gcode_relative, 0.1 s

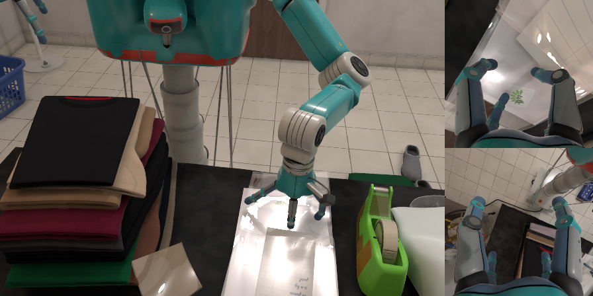R 353 -244 1138, -22 -13 -97, 35 91 -20, 126, tips 0 -73 123, 72 0 123, 0 73 123, -73 0 123. L 500 370 819, 2 2 -100, 100 -7 1, 55, tips 0 35 123, 52 0 123, 0 -33 122, -96 0 108. Camera 1101 315 1462, -77 -12 -62, -16 99 0

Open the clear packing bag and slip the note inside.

T2 G91 G1 X0.0 Y0.0 Z0.0 A0.0 B0.0 C0.0 S59.0
T2 M100 (thumb) 0.0 5.3 0.5
